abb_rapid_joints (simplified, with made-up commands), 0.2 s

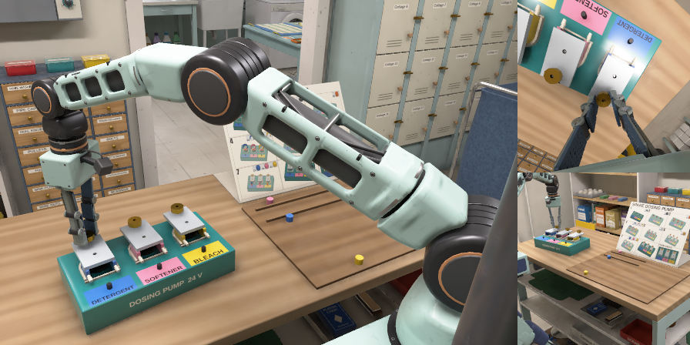R joints -38 59 -8 50 7 71 162, 581 380 122, 0 0 -100, -76 65 0, 27. Torso joints 343. Base. Camera -201 415 635, 78 -42 -46, -46 -89 3
MoveAbsJ [-37.8,59.2,-7.5,50.1,6.8,70.8,162.2], v10, fine, tool0;
g_MoveTo 26.6;
Set_torso [343.5];
Set_base [0.0,0.0,0.0];

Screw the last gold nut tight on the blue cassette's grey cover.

MoveAbsJ [-37.0,59.3,-5.7,49.9,5.5,71.0,153.6], v40, fine, tool0;
g_MoveTo 36.8;
Set_base [0.0,-0.1,0.0];
